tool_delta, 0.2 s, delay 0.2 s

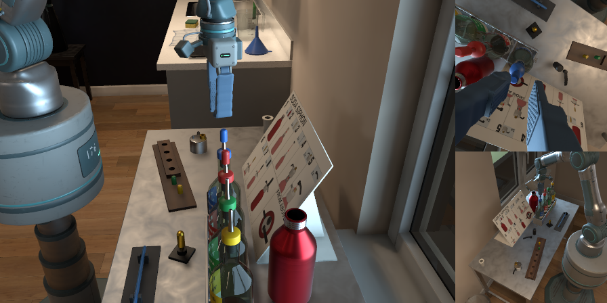R -23 336 774, -1 100 1, -25 -2 97, 27. Base. Camera 707, -1 50 87, 100 1 0

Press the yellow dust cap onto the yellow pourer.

R532597481500500500500 B500500500
